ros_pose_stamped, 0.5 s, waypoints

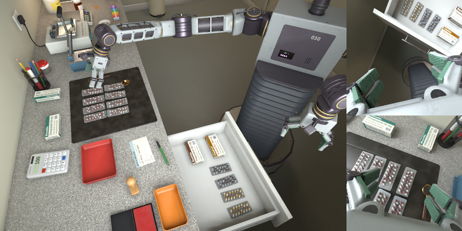R 653 -824 239, 39 -30 -87, -64 -77 -2, 112. L 578 93 282, 0 0 -100, 0 -100 0, 112. Camera 1157 -110 940, -54 -30 -78, -47 88 -1
right_pose: {position: {x: 0.6528, y: -0.8245, z: 0.2394}, orientation: {x: 0.908, y: -0.333, z: 0.243, w: 0.077}}
right_gripper: {position: 0.1119}
left_pose: {position: {x: 0.5782, y: 0.0928, z: 0.2820}, orientation: {x: -1.000, y: 0.000, z: 0.001, w: 0.001}}
left_gripper: {position: 0.1120}

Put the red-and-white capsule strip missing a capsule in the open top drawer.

right_pose: {position: {x: 0.7019, y: -0.8032, z: 0.2305}, orientation: {x: 0.894, y: -0.360, z: 0.244, w: 0.105}}
left_pose: {position: {x: 0.5780, y: 0.0927, z: 0.2821}, orientation: {x: -1.000, y: 0.000, z: 0.001, w: 0.000}}
